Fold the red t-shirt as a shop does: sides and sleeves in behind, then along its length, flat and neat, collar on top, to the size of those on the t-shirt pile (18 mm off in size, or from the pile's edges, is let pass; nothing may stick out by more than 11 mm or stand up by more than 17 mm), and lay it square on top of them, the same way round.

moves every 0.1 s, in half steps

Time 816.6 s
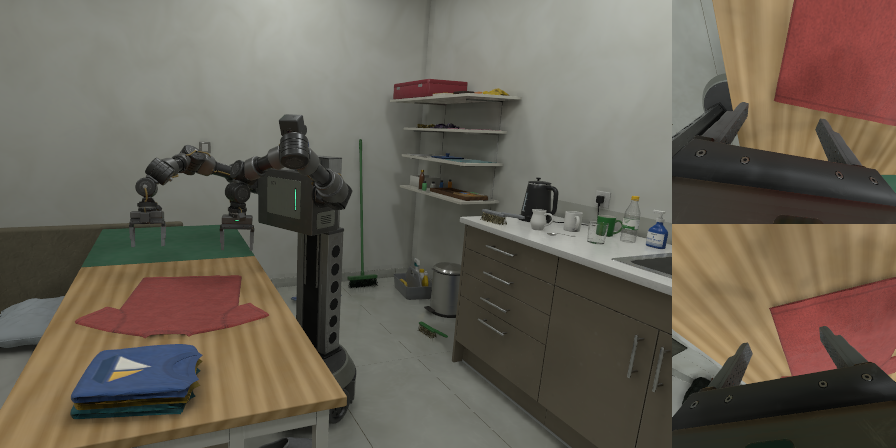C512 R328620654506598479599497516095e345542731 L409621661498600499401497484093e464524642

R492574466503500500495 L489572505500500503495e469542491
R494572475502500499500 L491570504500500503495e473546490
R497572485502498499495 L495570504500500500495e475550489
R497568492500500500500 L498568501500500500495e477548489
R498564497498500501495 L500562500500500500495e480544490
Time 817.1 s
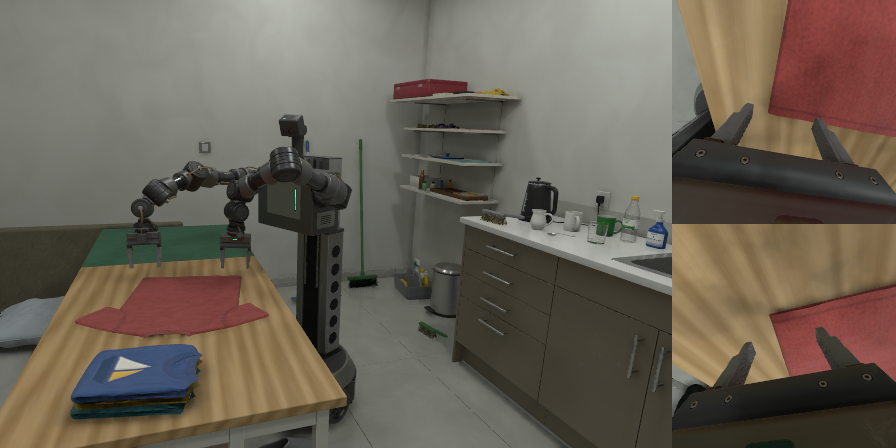C512 R326638649507598480599496517080e351558721 L407639662497600499401497484080e457535639

R500560500 L501556502500500500495e484540492
R501552502500500500495 L501546502500500500495
R501546502 L500540500500500500495
R499526498500500500495 L500522500500500500495
R500510500 L500508500498500501495
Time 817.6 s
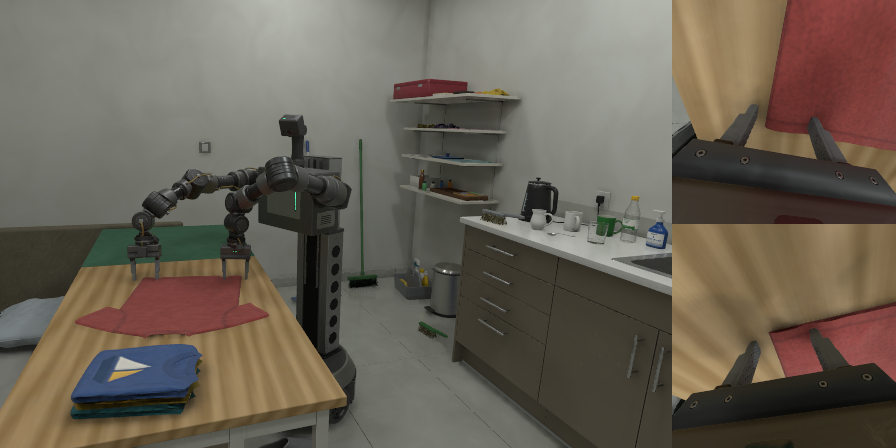C512 R326648649507598480599496517070e351566720 L407649662497600500401497484070e453544638

R500502500500500500495 L501502502498500501495
L501502502500500500495
R500500500500500500495 L500502500502500499495
L500502500502500499495
R497500500500500500495 L500502500500500500495
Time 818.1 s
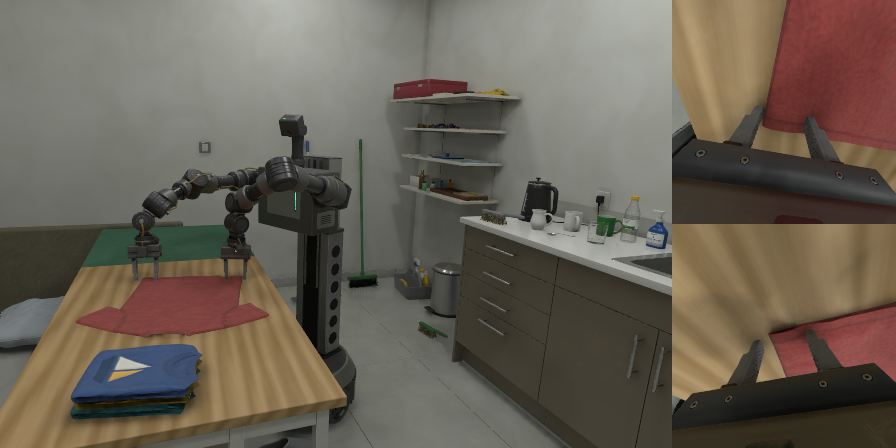C512 R327648649507598480599496517055e351566720 L407649662497600499401496484056e453544638

L503502500500500500495
R500500500500500500495 L503502500500500500495
L503502500502500499495
R500500500498500501495 L502502499502500499495
L500502500499500498495
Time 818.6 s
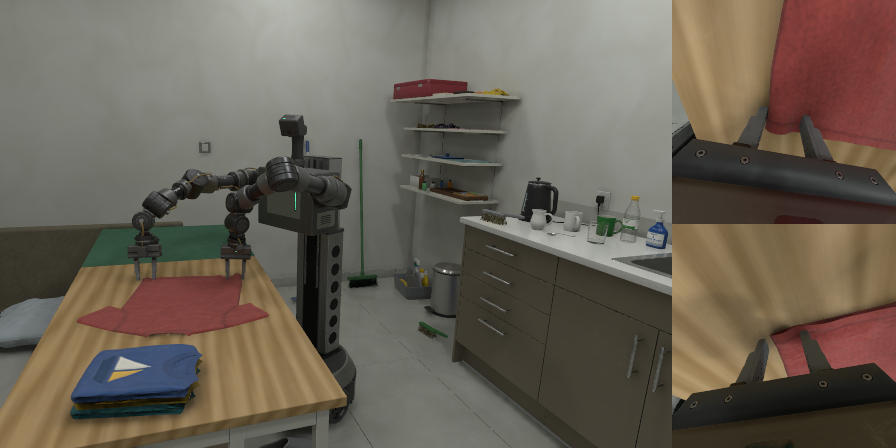C512 R327648649507598480599496517045e350566720 L407649662496600500401496484043e454544637

L503502500499500498500
hold
R500502500501500502495 L503502500502500499495
R503502500 L498502501
R506502501500500500495 L494502499502500499495
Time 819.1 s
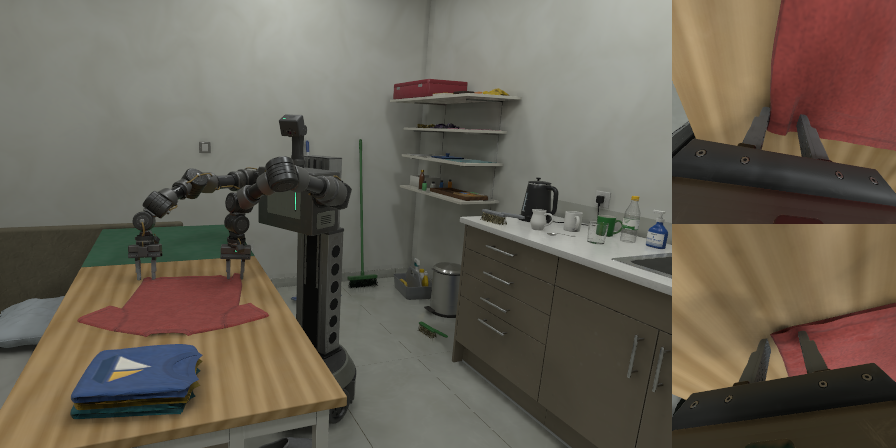C512 R327648649507598480599497517035e350566721 L407649662496600499401496484034e454544638

R507502500 L494502499
R506502501500500500495 L494502499499500498495
R507502500 L493502498
R507502500500500500495 L493502498500500500495
R507502500 L492504499
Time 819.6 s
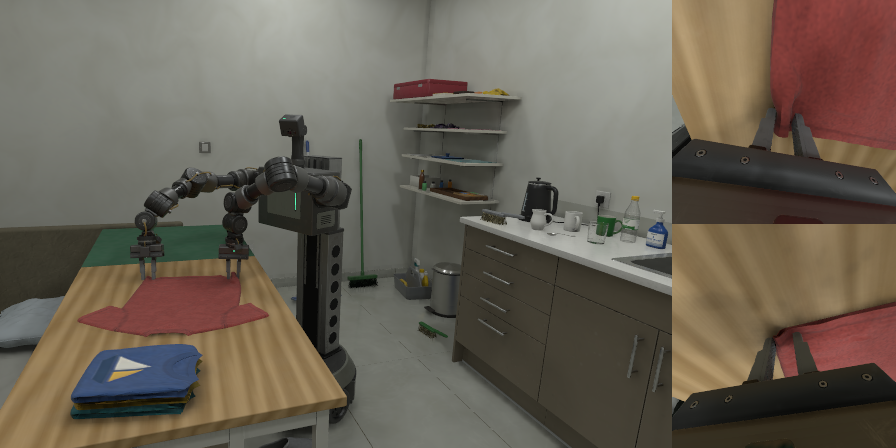C512 R329648649507598480599496517026e349565721 L405649662496600499401496484024e453544638

R506502501500500500495 L494504499502500499495
R506502501 L494502499
R506502501500500500495 L493504498499500498495
R508502501 L490504497
R508502501500500500495 L492504499500500500496
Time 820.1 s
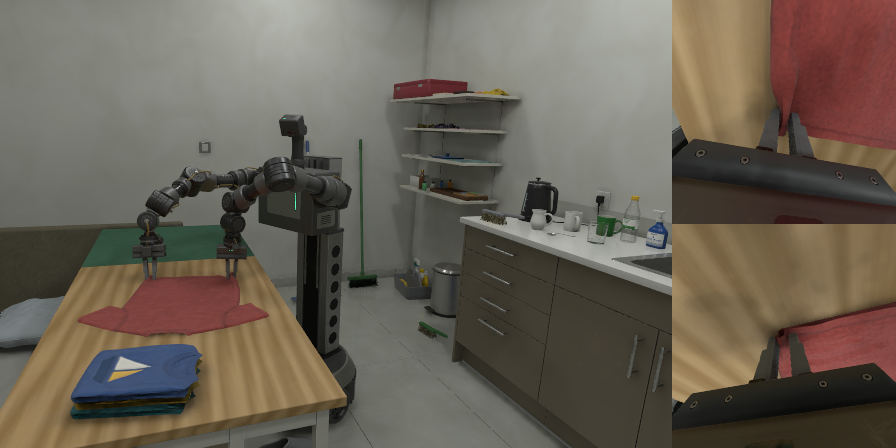C512 R331648650507598480599496517011e348564722 L403648661496600499401496484010e451544639

L494504499
R502504499500500500497 L497504500502500499497
hold
R500502500500500500497 L500504500499500498497
hold
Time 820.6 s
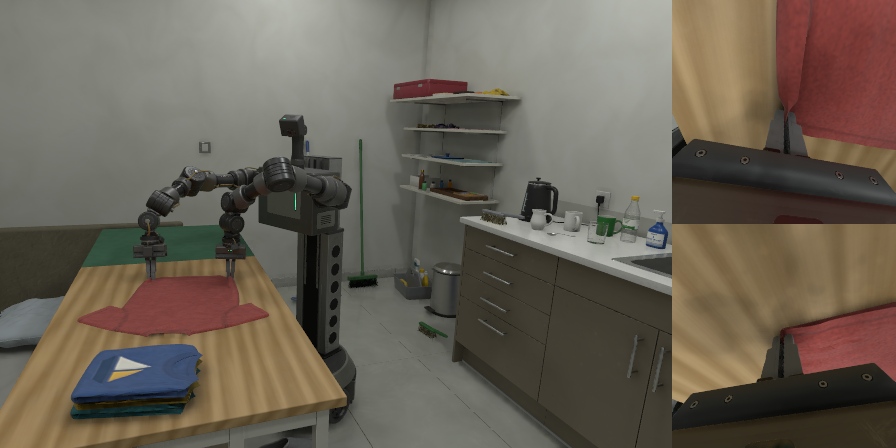C512 R331648650507598480599497517003e348564722 L402648661496600499401496484004e451544639

hold
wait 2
R500502500500500500505 L503504500502500499505
hold
R498502501 L501502502
R498494507 L500494507
